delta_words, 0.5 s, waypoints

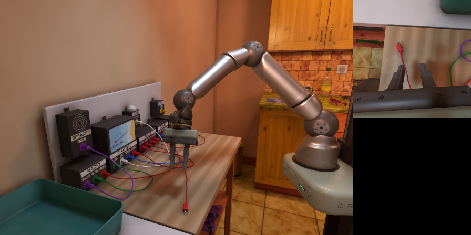R 0 348 676, -11 90 -43, -97 0 25, 31. Base. Camera 454, 0 26 97, 100 1 0

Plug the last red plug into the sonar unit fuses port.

R right 22 down 58 near 73 tipnear 4 ccw 11 tipleft 1
